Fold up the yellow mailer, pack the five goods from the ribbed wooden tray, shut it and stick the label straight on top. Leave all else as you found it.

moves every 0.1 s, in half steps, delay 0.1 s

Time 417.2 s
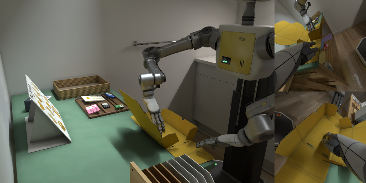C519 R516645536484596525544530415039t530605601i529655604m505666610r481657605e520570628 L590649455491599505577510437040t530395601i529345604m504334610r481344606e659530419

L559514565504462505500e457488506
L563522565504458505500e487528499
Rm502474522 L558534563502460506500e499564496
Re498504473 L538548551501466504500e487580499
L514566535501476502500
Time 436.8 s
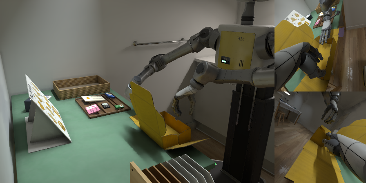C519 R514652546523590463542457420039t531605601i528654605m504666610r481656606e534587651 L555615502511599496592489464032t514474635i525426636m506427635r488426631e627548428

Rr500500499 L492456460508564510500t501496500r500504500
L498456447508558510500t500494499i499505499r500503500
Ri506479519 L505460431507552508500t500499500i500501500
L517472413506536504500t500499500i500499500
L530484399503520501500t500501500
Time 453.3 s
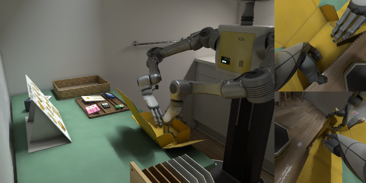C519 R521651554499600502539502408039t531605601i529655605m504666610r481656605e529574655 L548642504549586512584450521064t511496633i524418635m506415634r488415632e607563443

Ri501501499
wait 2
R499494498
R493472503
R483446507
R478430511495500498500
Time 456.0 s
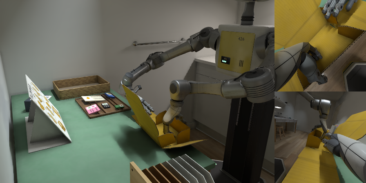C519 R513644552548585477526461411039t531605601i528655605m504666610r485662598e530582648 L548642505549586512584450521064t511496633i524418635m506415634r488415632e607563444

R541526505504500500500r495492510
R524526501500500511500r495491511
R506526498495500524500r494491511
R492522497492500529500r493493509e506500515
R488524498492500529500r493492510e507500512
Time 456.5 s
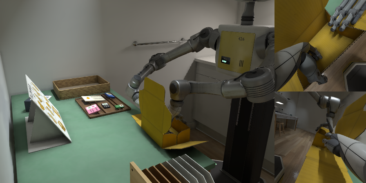C519 R520649552539588473530460413039t531605601i528655605m504666610r484660600e534585653 L548642504549586512584450521064t511496633i524418635m506415634r488415632e607563444

R488528498494500528500i501499501r493490511
R491530499497500525500i501497504r493488513
R496528500502502514500i502496505r493487513
Rr494488513
Ri503493509
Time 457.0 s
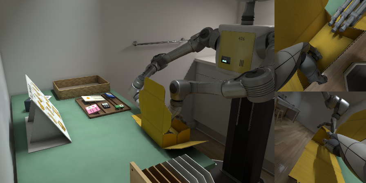C519 R517652550519591462540458418043t531605601i527662595m504666610r481659602e537587657 L548642504549586512584450521064t511496633i524417635m506414634r488415632e607563444

Ri504491511
Ri504490513r495487514
Ri504490513r495486515 L506508498t500498500i501492500m500493501r500497500
Ri504489514r495485515 L506500498501502497500t500499500i501487500m500489501r500491500
Ri504489514r495485515 L505492496501502502500t500501500i500485500m500488501r500487500
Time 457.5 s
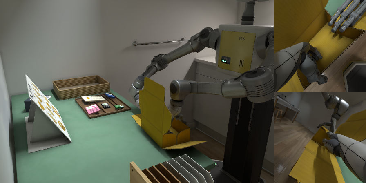C519 R517652550518590461539457419042t531605601i528661596m504666610r481659602e537587657 L548642504549586512584450521064t511495633i524416635m506413634r488414632e607563444

Ri504488515r495484515 L503484497499500507500i500486501m500489501r500490500
Ri504487515r495485515 L504476500496500512500i500489500m500492500
Ri504486516r494485514 L508468503497500519500i500496500m500498500
Ri504485517 L510468504496500523500i500501500e520490481
R500524506i504485517 L512468504495500524500m500501500
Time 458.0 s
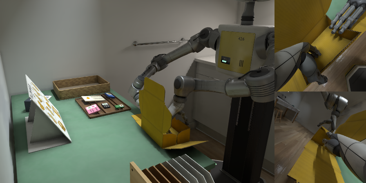C519 R517652550519590460539456419041t531605601i529659598m504666610r482657605e537587657 L549637504541591510588458522081t511496633i525399635m506400635r488401632e611562440

Ri504484517r494486513 L512460504494500522500m500501500
Ri504483519r494486513 L510456503497500519500
Ri504482519 L505472502
Rr493487512 L503492501499500503500
hold
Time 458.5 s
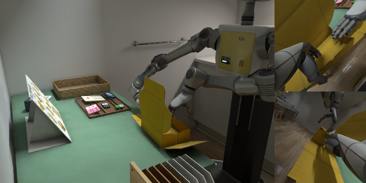C519 R517651550519590460539456419041t531605601i529659600m504666610r482654608e537587657 L551628505523597506594476523079t511497633i525401636m506401635r488401632e615559436

Ri504482518r493489510
Ri504481518
Rr492490510
Ri504479519r492490509 L497502499
Ri504479519r492490509
Ri504479519 L497502499
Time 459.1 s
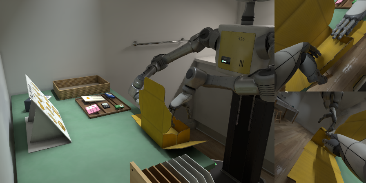C519 R517651549519590460539455419040t531605601i529656603m504666610r482656606e537588657 L551628505523597506594476523079t511497633i525401636m506401635r488401632e615559436

Ri504479519
Rr492491508
Rr492492508
Ri504478519r492492507 L507490501501516502500t501494501i500503500m500504500r500503500
Ri504478520r492492508 L519474505501542508500t501491501i500506500m500507500r500506500
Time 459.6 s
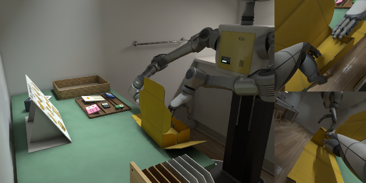C519 R517651549520589460539455419040t531605601i529656603m504666610r481656606e537588657 L551628505523597505595476522079t511496633i525401636m506401635r488401632e615560436

L525462503501560513500t502489500i500509500m500510500r500509500e535458469
Rr492492508 L522458495501564513500t502490500i500510500m500510500r500510500
Ri504477520r492492507 L511456489503566512500t502491500i500511500m500510500r500510500
L499456481506566510500t501491500i500511500m500510500r500510500
R500530506515500505500r493492507 L491456471508566510500t501491500i500510500m500511500r500511500
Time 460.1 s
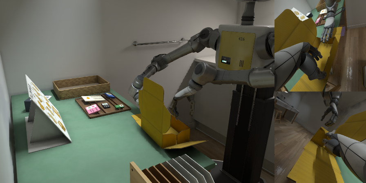C519 R517651550520589460538455419040t531605601i529656603m504666610r480656605e537588657 L555617504512599496593487466048t513481634i525417636m506417635r488416632e624549429

Rr494492508 L488456466510566509500t501491500i500510500m500511500r500511500
Ri505478520r495492508 L491456456510562509500t501492500i500506500m500505500r500506500
L495458439508558510500t500497500i500506500m500504500r500505500
L502462424506548509500i500501500m500501500e539456489
Ri505478520r496491509 L515476408504532505500t500494498i500505498m500503499e553494483
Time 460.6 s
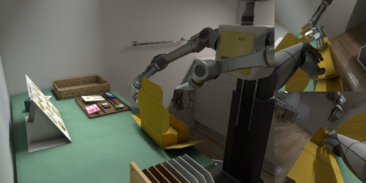C519 R517651549520589460538455419040t531605601i529656603m504666610r479656605e537588657 L553606491501600498559498420025t515470634i525429636m506429635r488429632e633527425

L528490394502518499500t500501500i500501500m500501500
L535498389501510497500t500499500i500501500
Ri505477520r496492509 L538506392499506496500t500491498i499505499m500502499
L545518398493502494500t502479494i499511497m500506498e552502490
Ri504476520 L547530403491500495500t499503501i500498501m500499501e545500493
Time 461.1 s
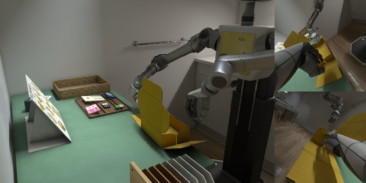C519 R517651549520589460538455419039t531605601i529655604m504666610r480657605e537588657 L562605462500600499548499412013t517463632i524435634m506431634r488430632e650527420

Rr496491509 L546544412493498494500t498510503m500498501e535506495
Rr497490510 L537560431493498494500m500497501
Rr497491509 L520576464
Rr496492507 L506586489497502499500
Rr496492507 L498590501497504499500
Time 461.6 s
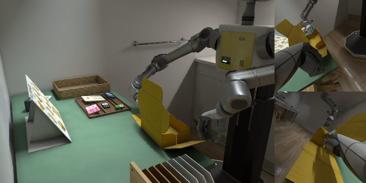C519 R517651549520589460538455419039t531605601i529654606m504666610r481656606e537588657 L572621445503600494548494413021t515468634i524431636m506430635r488430632e658531419

L497576503498504501500
Rr496493507 L499540503
L500508504500500500500
Lm500495502
Ri505479519 L498498505m500494502
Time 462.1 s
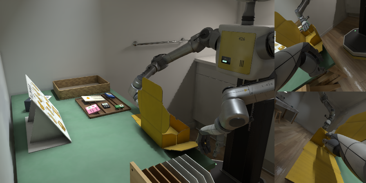C519 R517651549520589460538455419039t531605601i529654605m504666610r481655606e537588657 L572634444503600494547494412019t515468634i524431636m506435634r488430632e655540419

L497504499500502500500t500502500i500498500m500491502r500498500e492502501
Ri504479519 L496514484508508503500t499505500i500495500m501487502r500495500e490514502
Ri504478519 L495524478516510507500t499508500i500492500m501482501r500492500e493534503
Ri505479519r496493507 L497534486523506510500t498510500i500490500m500480500r500490500
Ri504478519 L496536501527502513500t498511500i500489500m500479499r500489500
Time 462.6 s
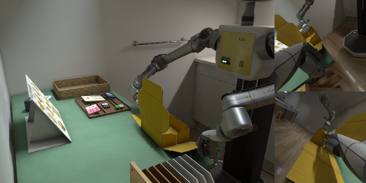C519 R517651549520589460538455419039t531605601i529655604m504666610r481656606e537588657 L572638441499600503542503409035t514475634i524424636m507424635r488423632e654544419

Ri504478519 L494528517529500514500t498511500i500489500m499475499r500489499
Rr496494508 L490516530529500512500t498511499i500489499m500474498r500490499
Ri504478519 L487502533524500512500t498510499i500490499m500477497r500490500
L487490531518500508500t498510500i500490500m500486499r500490500
Ri504478519r494492508 L491474521510500504500t498511500i500490500m500500502r500489500
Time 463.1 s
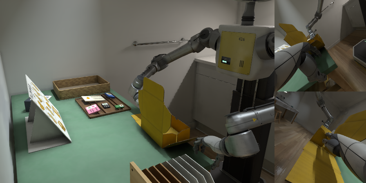C519 R517651549520589460538455419039t531605601i529655605m504666610r483658605e537588657 L569642446486595528540531414077t512492634i524406635m506390632r488405631e656558421

Rr493492508 L493466516t498511500i500489500m500504503r500489500
Rr493492508 L493466514499500498500t498510500i500492501m500501502r500490500e499478496
Ri504479518r493491509 L494470513t499509499i500491500m500495501r500491500e494476496
Rr492493507 L494474513i500494499
Rr492491508 L493474516498500501500
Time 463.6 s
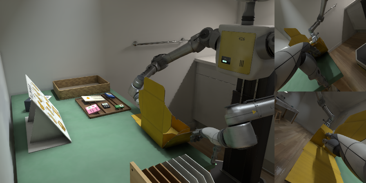C519 R517650549520589459539455420039t531605601i529654605m504666610r483657605e538588657 L568634450486594530540533415104t509509633i525389635m506389636r488389631e657555420

Rr491493507 L493476516497500499500
Ri505480517r491491508 L492476518
Rr491492506 L490478519
Ri505481517r491491507 L490480519497500499500
Rr491493505 L491480521
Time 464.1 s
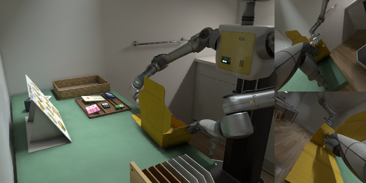C519 R517650549520589459539455420039t531605601i529654606m504666610r482657605e538588657 L566628455486595529540532414104t509510633i525387635m506387636r488387631e657551420

Rr491493505 L491482521m501500499
Ri505481517r491495503 L491486521503500501500
Rr491495503 L489488522505500502500
Ri505480517r491497501 L490490523508500503500m500499500e490506502
Rr491496502 L490494523508500503500e490506502
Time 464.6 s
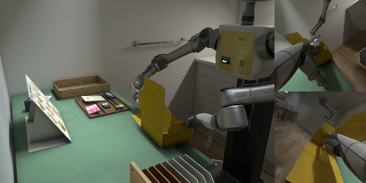C519 R517651549520589459539455420039t531605601i529655604m504666610r481658604e538588657 L564624460486594530540534415104t509510633i525387635m507388635r488387631e656549420

Rr490498500 L490496523508500503500m500498500
Rr490497500 L491496525508500503500
Rr491498500 L491498525508500503500m499498500
Ri505480518r494498499 L489502522508500503500
Rr495497500 L493504516508500503500
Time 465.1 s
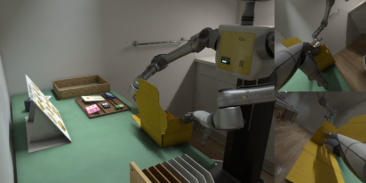C519 R517651549520590460538456419040t531605601i530656603m504666610r475660599e537588657 L561623466483591537539541418104t509510633i525387635m507387635r488387631e655552420

Rr496496503 L498506512508500503500e504528505
Rr498496505 L499508509506500504500e507534506
Ri503478520r501496506 L497510508506500504500e503536507
Rr501495507 L495508509508500503500m501500500e497534508
Ri502477521r501495507 L496508510508500503500e501534508
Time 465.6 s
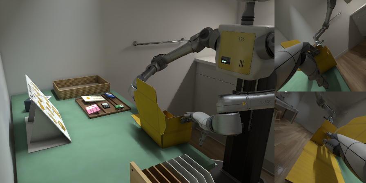C519 R517651549520590461538456418040t531605601i530656603m504666610r474660598e537587657 L560625469480588544537548421104t509510633i525387635m506386635r488387631e656559421

Rr501495507 L496506510508500503500e501532508
Rr502495508 L496504510506500504500m500501500e499526507
Ri502478520r502495508 L498502505503500501500
Ri502478520r502495507 L499502503
Li501500500
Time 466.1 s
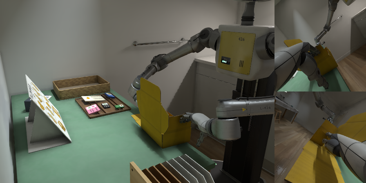C519 R517651549520590461538456419040t531605601i529656603m504666610r481659601e537588657 L559626471478585548536553423104t509510633i525388635m507387635r488387631e656565423

Ri503477520r499493508
hold
Rr497493508
Rr497493508 L500498504
Rr496493508 Li500499499
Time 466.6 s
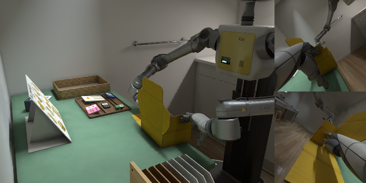C519 R517651549520590461538456419039t531605601i529655604m504666610r483657604e537588657 L559626471478585548536553423104t509510633i525388635m507387635r488387631e656566423

Rr496493508
Rr495493508
Ri504479519 Li500501500
Rr494492508 L499500503t501496501i499505502m500501500r500501500
L493500516503506501500t501493501i500508502m500505500r500504500
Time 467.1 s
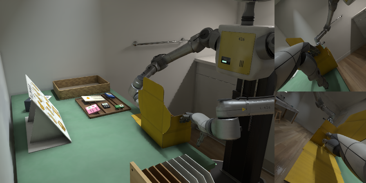C519 R517651549520590460538456419039t531605601i528655604m504666610r483657604e537588657 L559626471478585548536553423104t509510633i525389634m507388635r488387631e656565423

Rr493492508 L487502531508512503500t501493501i500507501m500505500r500505500
L484504535510508504500t501496500i500503499m500505500r500505500
Rr493493508 L489504526510502504500t501497500i500502499m500505500r500505500
Ri505479518r492492508 L491502521510500504500t501497500i500503500m500505500r500505500e495536515
Ri506479518r492492508 L491502521510500504500t501496500i500505500m500505500r500505500e499542518
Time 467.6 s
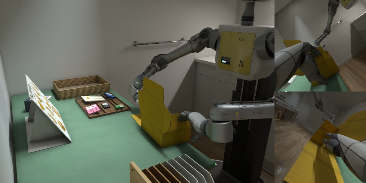C519 R517651549520590460538456419039t531605601i527655605m504666610r483658604e537588657 L556626478477580556530560426086t510501634i525399635m507398635r488395631e652571425

Rr492493507 L491506521508500503500t501496500i500504500m500505500r500505500e496536517
Rr492492508 L492506518t501496500i500504500m500505500r500505500e494528513
Ri507480517 L492506518502500499500t501496500i500505500m500505501r500505500e494522511
L492508518t501496500m500505501r500505500e494522511
Ri508481517r493491509 L493508516500500500500t501496500i500504500m500505500r500505500
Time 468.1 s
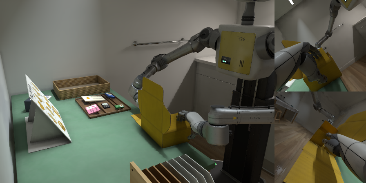C519 R517651549520590460538456419039t531605601i527654605m504666610r481657604e537587657 L554627483476576561528565430072t511494634i525407636m506406635r488404631e652579429

Ri508481516 L493508516t501496500i500505500m500505500r500505500
L494510517500500500500t501496500i500505500m500505500r500505500
Rr493490509 L492510518t501496500i500505500m500505500r500505500
Ri508481516 L492514518497500499500t501496500i500505500m500505500r500505500
Rr493490509 L491518521493500499500t501496500i500505500m500505501r500505500
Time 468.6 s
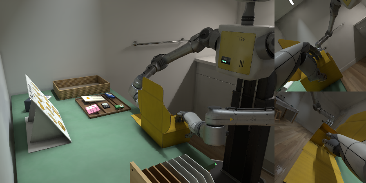C519 R517651549520590460538456419039t531605601i528654605m504666610r481656605e537588657 L553629486475575561528566430059t512488634i525414636m506412635r488412631e651583431

Ri509481516r493490510 L490518523488500496500t501496500i500505500r500505500
Rr493491509 L491516521482500492500t501496500i500505500m500504500r500505500
L493518520471500488500t501496500i501500500m500499500r500505500
Rr493490510 L494520517462500485500t501496500i500499500m500499500r500505500e462438481
L494518513462500485500t501496500r500505500
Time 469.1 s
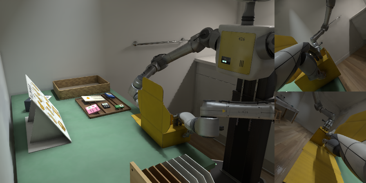C519 R517651549520590461538456419039t531605601i528654605m504666610r481657605e537587657 L551634491481586547532551420049t513482634i525418635m506416635r488420631e647579430

L497516508467500487500t500493499i499506499m500503499r500502500
L497514503473500492500t500494499i500507499
Rr492490510 L499514503477500492500t500495500m500503500r500501500
L501514502477500492500t499496500i500504500
L499516503475500491500t499496500i500504500m500502500
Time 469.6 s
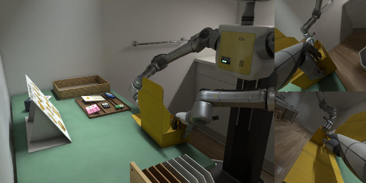C519 R517651549520590460538456419039t531605601i529654605m504666610r481657604e537587657 L551639491491597522536524410041t514477634i525422635m506419635r489423631e638566427

Ri509482517r493489511 L500514500477500492500t499496499i500505500m500502500r500501500
Rr493489511 L500510500483500494500t499496499m500503500e476476503
Ri508481517 L502510499485500495500t500495499i499504500r500501500
Ri509482517 L501508497487500494500t500495500i499504500m500503500r500501500
Rr493488511 L501506497490500496500t500494499i499505499m500503500r500501500
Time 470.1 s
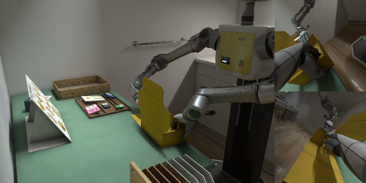C519 R517651549520590460538456419040t531605601i529656604m504666610r481657605e537587657 L551642490498600505537505407031t515472633i525426635m506423635r489425631e631559428

Ri508482516 L501504497493500499500t500493499i500506499m500503500r500502500
Ri508482517 L502502495496500500500t500493499i500507499m500504500
L502500495497500499500t500493499i500507499r500502500
Ri508482517r493489511 L502498495t500492498i499508498m500504499r500502500
Ri508482517 Lt500492498i499509498m500504499
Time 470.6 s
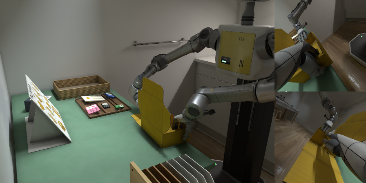C519 R517651549520590460538456419040t531605601i529656603m504666610r481656605e537587657 L552643489500600500537500407019t516464632i525431635m506428635r489427631e630557428

Ri508482517 L501496497t499492498i499509498m500504499r500502499
Ri508481517 Lt499492498i499508498m500503500r500502499
L500498500t499490497i499508498m500503500
Ri508481516 Lt499490497i499507498m500503500
Ri507480517 L498498501t499488496i500508498m500504499
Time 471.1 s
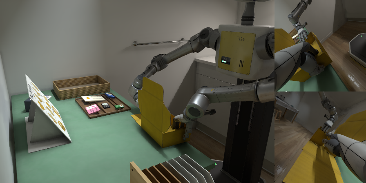C519 R517651549520590460538456419039t531605601i529655604m504666610r481657605e537587657 L552642488500600500537500407008t517459632i524437634m506434634r489430630e630557428

Lt499487495i499509497m500504499r500501500
Lt499486495i499511496m500503499
Lt499485494i498512496m500503499
Lt499483494i498513496m500503499r500501500
Lt499482493i498513495m500504499
Lt499480492i499514495r500502500
L499504503t499479491i499516494m500505498
L501512502t499478491i498516494m500506498r500502500
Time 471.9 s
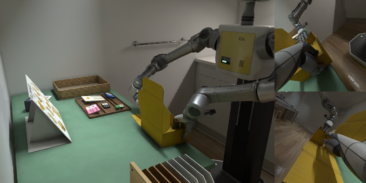C519 R517651549520590460538456419039t531605601i529654605m504666610r481657605e537587657 L552642488500600500537500407004t517458632i525438635m506438634r489432630e630557428

L501516502t500476490i497517494r500502500
Rr493488512 L501520502t500475489i496517493r500502500
L501524502t500474488m499506498r500502500
L500526500t503472487i497518492r500502500
Lt503471487r500503499
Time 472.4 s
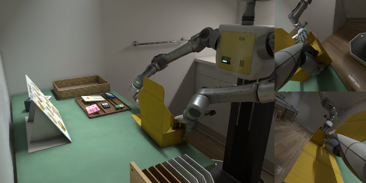C519 R517651549519590460538456419039t531605601i529654605m504666610r481657605e537587657 L552643488499600500537501407003t517458632i524439635m506439633r489435630e630558428

Rr493487511 Lt503471486i497519492m500507498
Lt503470485i496519491m500507497r500502500
Rr492488510 Lt504469484i496520491
Ri508481517r492488510 Lt504468484r500502500
Rr493488511 Lt504467483i497521490m500508496r500503499
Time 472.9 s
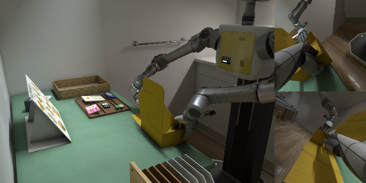C519 R517651549519590460538456419039t531605601i529654605m504666610r481655606e537588657 L552643488499600500537501407003t517458632i522439635m506439633r489438630e630558428

Ri508482517 Lt504467483i500522490
Lt504466482i500523489
Ri508481517r492489510 Lt504466482
Ri508483516 Lt504466482
Ri508483516 L501526502t504466482
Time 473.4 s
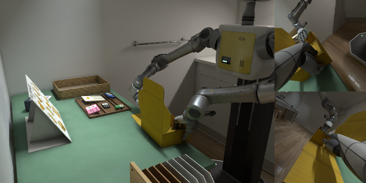C519 R517651549519590460538456419040t531605601i529656604m504666610r481655607e537588657 L552643488499600500537501407003t517458632i522439635m507439633r489439630e630558428

Ri508482516r492490510 L501534502t504466482
Ri508482516 L501538502t504466482
Rr492491509 L501538502t504466482
Ri508481516 L500536500t504465481
Lt504465481
